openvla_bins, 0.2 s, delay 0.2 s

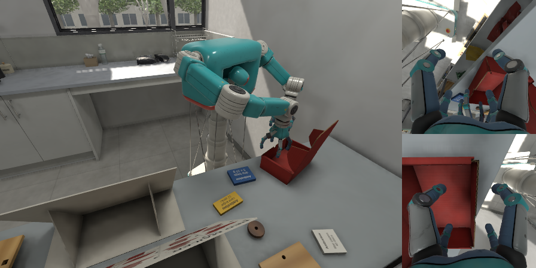R 353 64 868, 0 82 57, 10 -56 82, 104, tips 0 -59 123, 59 0 123, 0 58 123, -59 0 123. L 430 -49 975, -14 91 39, 97 5 24, 107, tips 0 60 124, 60 0 124, 0 -60 124, -60 0 124. Base. Camera 630, 0 -82 -57

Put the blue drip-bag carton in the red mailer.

128 128 128 128 128 128 211 128 128 128 128 128 128 128 128 128 128 128 128 128 128 130 141 152 128 255 128 136 128 136 128 128 128 120 128 120 128 128 128 128 128
